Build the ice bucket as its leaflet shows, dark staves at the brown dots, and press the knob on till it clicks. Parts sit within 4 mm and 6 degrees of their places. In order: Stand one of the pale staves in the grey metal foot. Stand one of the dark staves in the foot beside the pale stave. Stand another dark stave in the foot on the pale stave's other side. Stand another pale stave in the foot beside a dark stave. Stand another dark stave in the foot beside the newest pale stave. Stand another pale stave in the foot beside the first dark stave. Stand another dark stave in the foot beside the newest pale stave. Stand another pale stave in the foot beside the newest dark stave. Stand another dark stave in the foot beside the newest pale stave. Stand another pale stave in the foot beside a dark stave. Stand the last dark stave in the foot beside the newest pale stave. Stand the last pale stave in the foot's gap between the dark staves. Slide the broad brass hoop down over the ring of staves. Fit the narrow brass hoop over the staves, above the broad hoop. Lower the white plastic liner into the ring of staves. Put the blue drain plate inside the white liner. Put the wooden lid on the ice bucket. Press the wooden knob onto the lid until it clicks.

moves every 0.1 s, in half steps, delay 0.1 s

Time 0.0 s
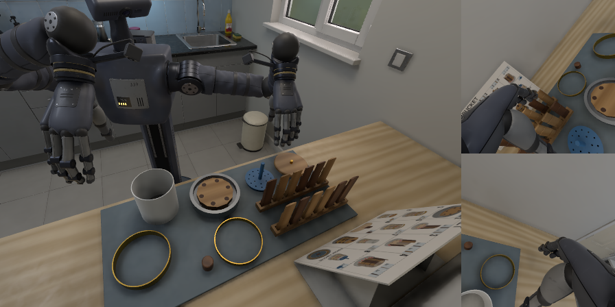C542 R439572331500600500505500400096t515488623i521606624m504606625r487607622l472604602e363551375 L537588381500600500495500600096t515512623i521394624m504394625r487393622l472396602e547593463

hold
R500496500 L500496500
R500486500e500486500 L500486500e500486500
R500472500e499470498 L498472501e500472500
R498458501e499458498 L498458501e500458500
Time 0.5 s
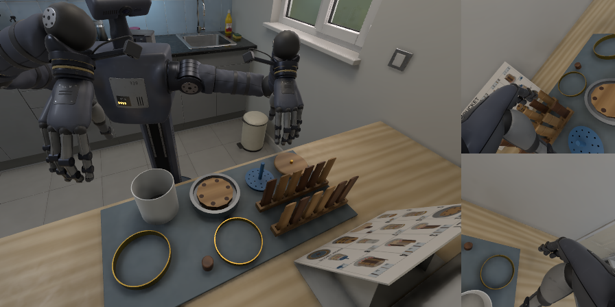C542 R439570330500600500505500400096t515488623i521606624m504606625r487607622l472604602e363549375 L537586381500600500495500600096t515512623i521394624m504394625r487393622l472396602e547592462

R498450501e501454502 L498450501e502452499
R498444501e502452503 L500444500e502448496
R500450500e501454502 L500450500e500452497
R500456500e500456500 L500454500e500454500
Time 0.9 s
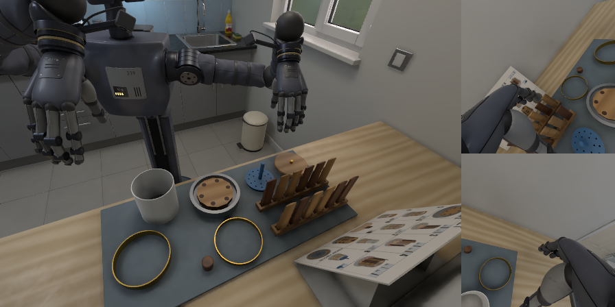C542 R439558331500600500505500400096t515488623i521606624m504606625r487607622l472604602e363540375 L537575381500600500494500600096t515512623i521394624m504394625r487393622l472396602e548582462

R500458500e500458500 L498458501e500458500
R498460501e500458500 L498458501e500460500
R498460501e498460501 L500460500e500460500
R499462498e500462500 L500462500e500462500
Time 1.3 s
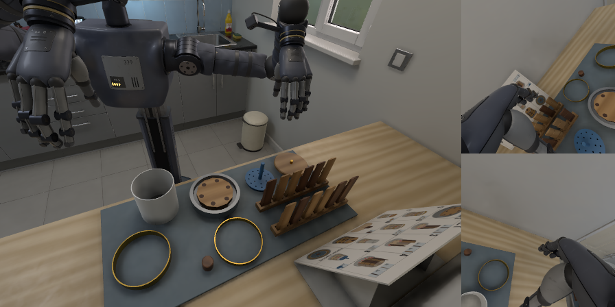C542 R439549331500600500505500400096t515488623i521606624m504606625r487607622l472604602e364530375 L537566381500600500494500600096t515512623i521394624m504394625r487393622l472396602e548573462

R499462498e500462500 L500462500e500462500
R500464500e499462498 L500464500e500462500
R498462501e499460498 L498462501e498462501
R498466501e498462497 L498466501e500464503
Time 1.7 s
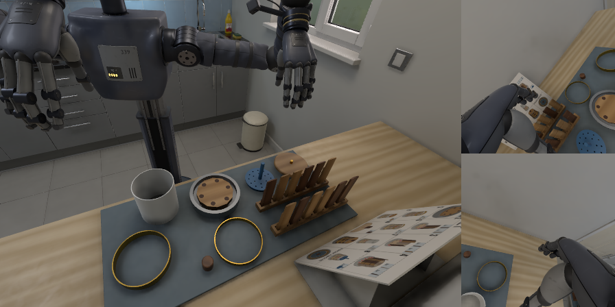C542 R439541331500600500505500400096t515488623i521606624m504606625r487607622l472604602e363522375 L537558381500600500495500600096t515512623i521394624m504394625r487393622l472396602e548564462

R498476501e498472497 L498478501e498474504
L499492498
hold
hold
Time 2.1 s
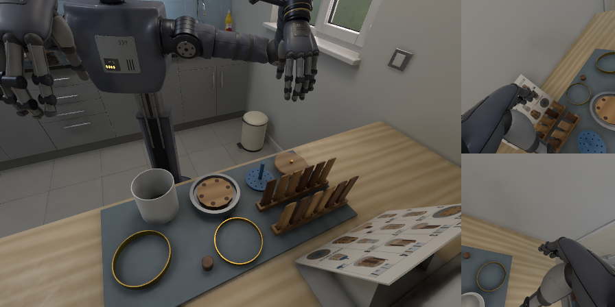C542 R438537331500600500505500400096t515488623i521606624m504606625r487607622l472604602e363516375 L537554381500600500495500600096t515512623i521394624m504394625r487393622l472396602e547559463

hold
hold
B499500502
B494500511
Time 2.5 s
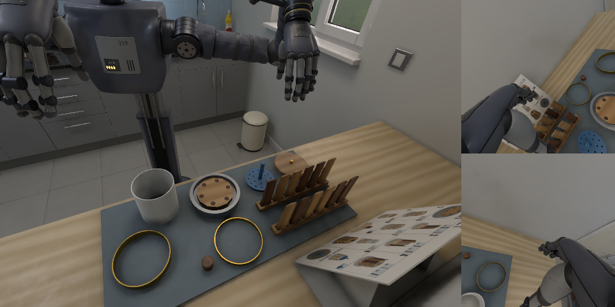C542 R439537331500600500505500400096t515488623i521606624m504606625r487607622l472604602e363516375 L537554381500600500494500600096t515512623i521394624m504394625r487393622l472396602e547559463

B485500527
R505498506 L502498509 B476499545
L505496516 B469498558
L506496518 B466498564
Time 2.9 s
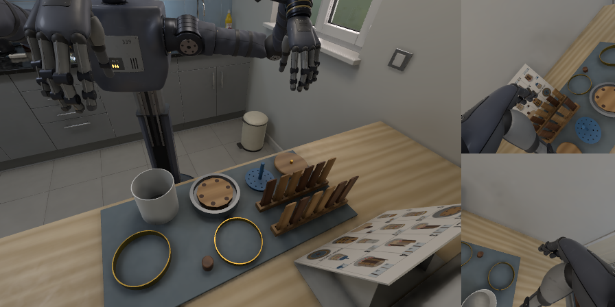C542 R451538340500600501515501401096t515488623i521606624m504606625r487607622l472604602e370516377 L544554400500600501485499599096t515512623i521394624m504394625r487393622l472396602e547559479

L501498512 B466498562
B469498556
L493498491 B475499545
B484499528
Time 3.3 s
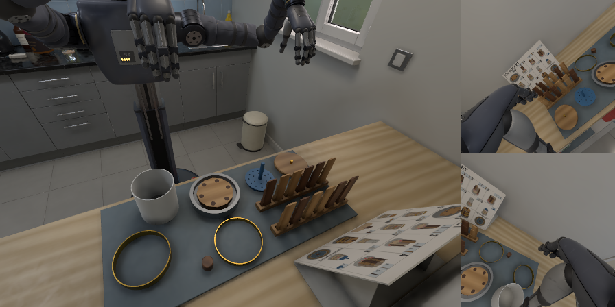C542 R473537367500600500533500406096t515488623i521606624m504606625r487607622l472604602e386516386 L553554443500600500467500594096t515512623i521394624m504394625r487393622l472396602e541559519

L499500488 B494500512
R500502490 L500502487 B505500510
R499504488 B516500523
R503504490 L502502493 B526501541
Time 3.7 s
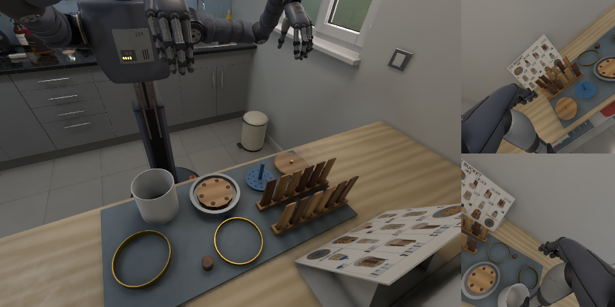C542 R477537371500600500537500407096t515488623i521606624m504606625r487607622l472604602e391516388 L554553450500600500463500593096t515512623i521394624m504394625r487393622l472396602e538559530

B534501555
R511502504 B540502563
L505502504 B543503570
B544503571
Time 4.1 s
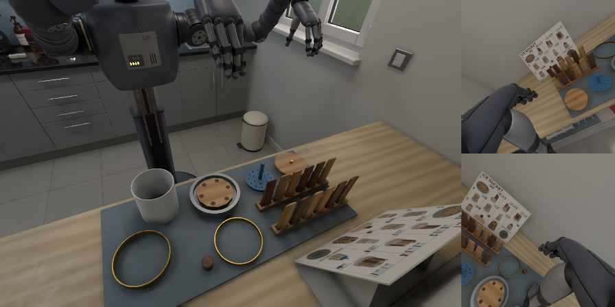C542 R504537371500600500552500415096t515488623i521606624m504606625r487607622l472604602e412516375 L566553462500600500448500585096t515512623i521394624m504394625r487393622l472396602e537559537

B542503566
B538502559
B532502550
B523501536
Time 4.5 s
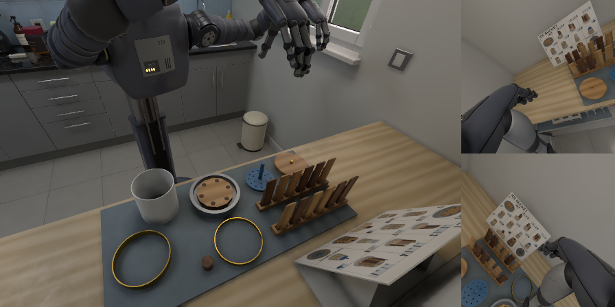C542 R531538376500600500566500425096t515488623i521606624m504606625r487607622l472604602e444516363 L576554477500600500434500575096t515512623i521394624m504394625r487393622l472396602e534559547

R494496502 L497498502 B513501520
hold
R489496499 L492496499
L492496496
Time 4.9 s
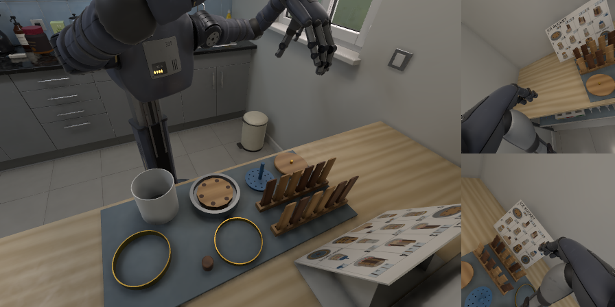C542 R542537379500600500572500430096t515488623i521606624m504606625r487607622l472604602e456516361 L580554483500600500428500570096t515512623i521394624m504394625r487393622l472396602e532559550

hold
hold
hold
hold
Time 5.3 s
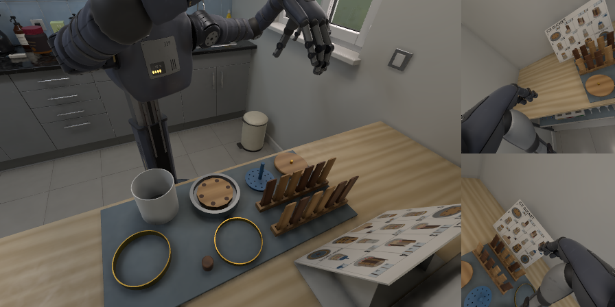C542 R541537379500600500571500430096t515488623i521606624m504606625r487607622l472604602e456516360 L580554482500600500428500570096t515512623i521394624m504394625r487393622l472396602e532559550

hold
hold
hold
hold
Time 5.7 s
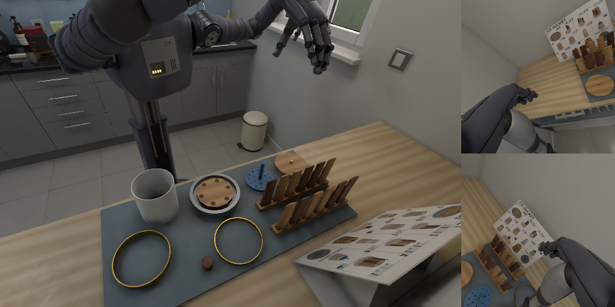C542 R541537379500600500571500430096t515488623i521606624m504606625r487607622l472604602e456516360 L579553483500600500428500570096t515512623i521394624m504394625r487393622l472396602e532559550

Li501500500r500507501l500501500
Li502500500m501500500r500533498l502518507
Lm502500500r502561474l505549500
Li502500500r502555453l507563475
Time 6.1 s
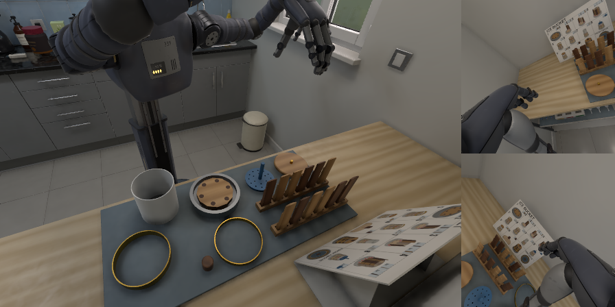C542 R541537379500600500571500430096t515488623i521606624m504606625r487607622l472604602e456516360 L580554483500600500428500570096t515512623i522395624m504394625r487415622l473406607e532559550

Lr504531452l505544455
Lr502506471l503516461
Lr500501491l501501482
Lr500500494l501500493
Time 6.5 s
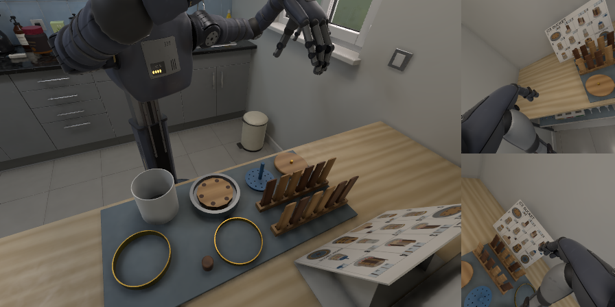C542 R541537379500600500571500430096t515488623i521606624m504606625r487607622l472604602e456516360 L580554483500600500428500570096t515512623i524395624m506394625r490459570l478461565e532559550

Ll501500495
Ri501500500r500494501l500499500 Lr500500498l500499497
Ri502500500m501500500r500467498l502482507 Lr500500499
Rm502500500r502438474l505451500
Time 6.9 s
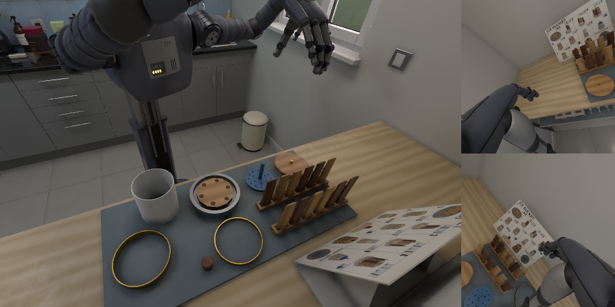C542 R541537379500600500571500430096t515488623i522605624m504606625r487603622l472603603e456516360 L579554483500600500428500570096t515512623i524395624m506394625r490460566l479461560e532559550

Ri502500500m502500500r502444453l507437475
Rr503469452l505456455
Rl503484458
Rl500499479
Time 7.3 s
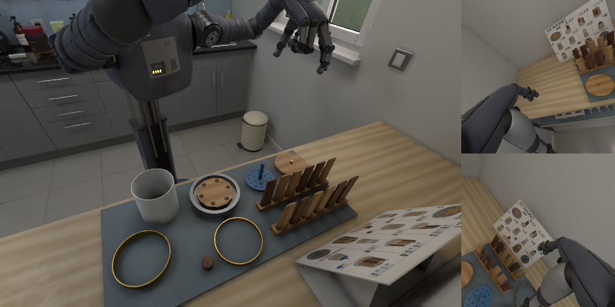C542 R541537379500600500571500430096t515488623i524605624m506606625r490540575l478538573e456516360 L580554483500600500428500570096t515512623i524395624m506394625r490460566l478461560e532559550

Rl501500496
R500512497t500507501i500490501m500492500r500501496l501500498 L500506490t500493501i500510501m500508500
R502534493t500512501i500485501m500488500 L498518468500502500500t500488501i500515501m500512500
R506562488500502500500t500512501i500486500m500488500l500501498 L497532444500506500500t500488501i500514500m500512500
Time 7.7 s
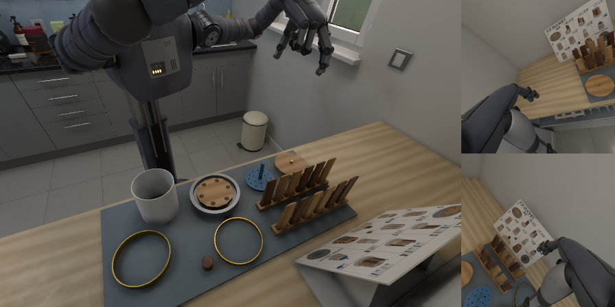C542 R541539379500600500571500430094t515492624i524599625m506602625r490540568l479539561e456517360 L580555481500600500429500570094t515508624i524401625m506398625r490460566l478461560e532559550

R509588483500506500500t500513500i500489500m500488500 L499546420500512500500t500487500i500511500m500512500
R511606479500512500500t500513500i500488500m500488500 L498554406500516500500t500488500i500512500m500512500
R513614477500516500500t500513500i500487500m500488500e506550485 L497560398500518500500t500487500i500513500m500512500
R512616480500518500500t500512500i500488500m500488500 L496560397499520498500t500488500i500512500m500512500
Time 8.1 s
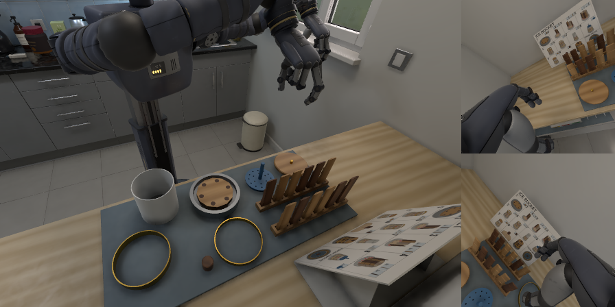C542 R544559375500600500567500426061t515508624i524582625m506586625r490541567l479539560e457526356 L579565464500600501436499576061t515492624i524418625m506414625r490460566l478461560e535553548

R511614481500520500500t500511500i500488500m500488500 L496560397497520500500t500489500i500512500m500512500
R511616481500520500500t500510500i500488500m500488500 L496560397497520500500t500490500i500512500m500512500
R511616479500520500500t500509500i500495500m500488500 L496560397497520500500t500491500i500507500m500512500
R511616479500520500500t500510500i500494500m500495500e513556507 L496560397497518500500t500490500i500506500m500505500e539448427
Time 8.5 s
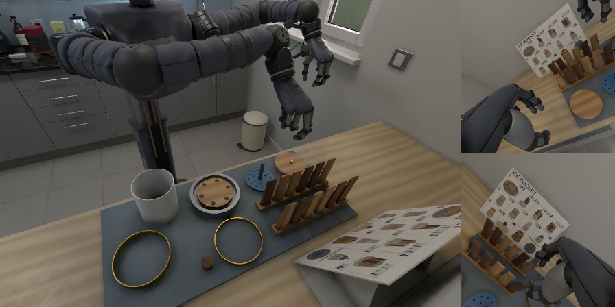C542 R546584371500600500555500417033t515521624i524567626m506571625r490541567l479539560e459539355 L578578441500600501448499585033t515479624i524433626m506429625r490460566l478461560e541540540

R512614480499518498500t500505500m500495500e514554512 L496560397497516500500t500492500m500505500e541458415
R511602484499516498500t500504500m500496500e513560513 L496554404499514498500t500496500m500504500e534456410
R507586487500512500500t500502499i500498499m500498499r500500499e508566514 L497544421t500499499i500502499m500502499l500500499e524462420
R504562492500506500500t501511497i499494498m500494498r500500497l500500498 L497530444t501491497i499505498m500505498r500500498l501500498e515474441
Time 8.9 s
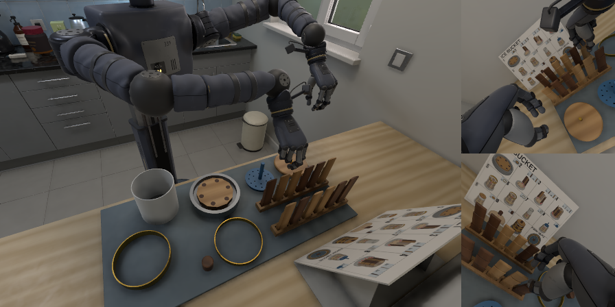C542 R549608367500600500544500410021t515528624i524563626m506564626r490541567l479539560e462551357 L578590421500600501458499591019t515471624i524437626m506436625r490460566l478461560e550528521

R500532497t500502500i500499500m500499500r500500499l501500500 L498516468t500498500i500501500m500501500r500501500l501500500e506480465
R498512501t501507498i499497499m500496499r500500499l500500499 L499504488t501492498i499503499m500504499r500500499l500500499e501486484
Rt501512496i499495498m500494497r500500497l500500497 Lt501488496i499506498m500506497r500500497l500500497
Rt500497501i500503501m500502501r500500501l500500501 Lt499503501i500498501m500499501r500500501l500500501
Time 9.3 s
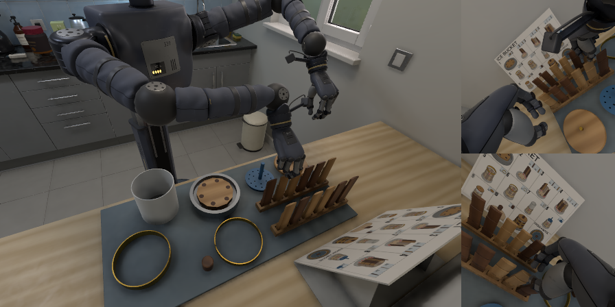C542 R549614366500600500543500410010t516535623i523560624m506561624r490540565l479539559e463558359 L577594414500600501458499591010t516465623i523440624m506439624r490460565l479461559e552524512

L502500499r500500502
Rt499490503r500500502l500500502 L502500499i501494502r500500502l500500502
Rr500500501 Lt500504501
hold
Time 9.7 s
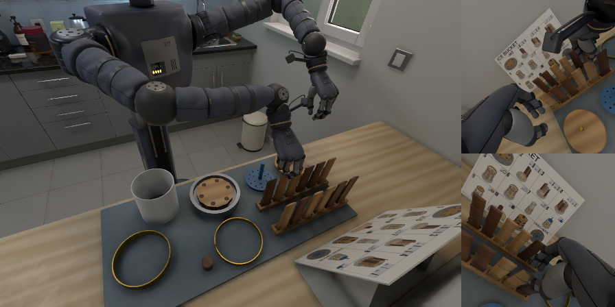C542 R549614366500600500543500410017t515531624i523563626m506563626r490540566l478539559e463558359 L577594415500600500458500591016t515469624i524437626m506437625r490460566l479461560e552524512

R499498498l501500500
hold
hold
hold
R500520500
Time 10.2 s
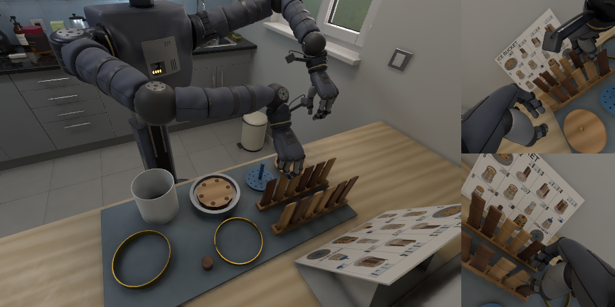C542 R549614366500600500543500410018t515531624i523563626m506563626r490540566l479539559e463558358 L577594415500600500458500591017t515469624i524437626m506437626r490460566l478461560e552524512

R500538500500502500500
R501544502
R501536502t500503501i500495500m500495500
R500522500t500504500i500494500e498524504
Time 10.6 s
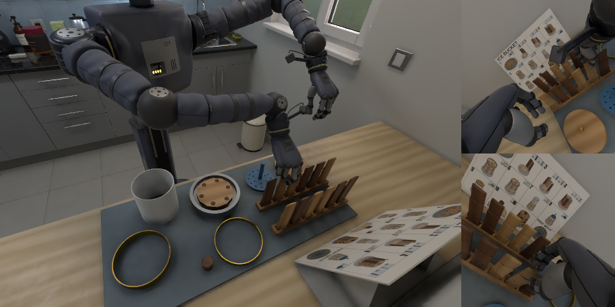C542 R549622366500600500542500409018t515531624i523563626m506563626r490540566l479539559e463562360 L577594415500600500458500591017t515469624i524437626m506437626r490460566l478461560e552524512

Rt500505500i500494500m500494500e498514501
Rt500506500i500494500m500494500
Ri500494500m500494500
Rt500505500i500494500m500494500
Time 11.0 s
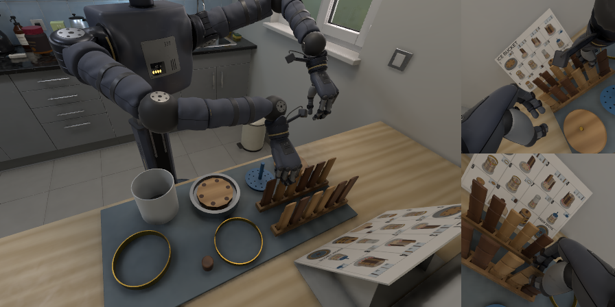C542 R549623366500600500542500409005t515536625i524556626m506556626r490540566l479539559e463565360 L577594415500600500458500591017t515469624i524437626m506437626r490460566l478461560e552524512

Rt500504499i500497499m500498499
Rt501509497i499496498m500497498r500500498l500500499
R498498501t501511496i498496497m500497497r500500497l500500497
R498480501i499498498l501500497
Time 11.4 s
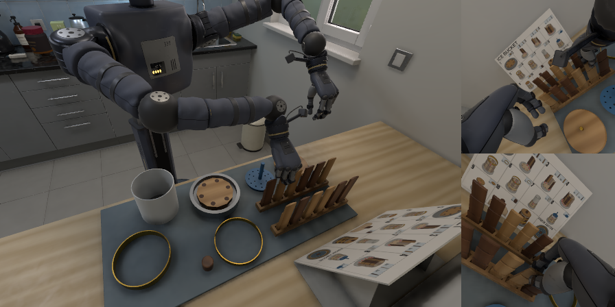C542 R549623366500600500542500409003t515535625i524552626m506555626r490540565l479539559e463564360 L577594415500600500458500591017t515469624i524437626m506437626r490460566l478461560e552524512

R500460500r500500497
R501458502500492500500t501509497i499495498r500500497l501501498
R498466504501482502500
R496468511500464500500r500500497l500500498
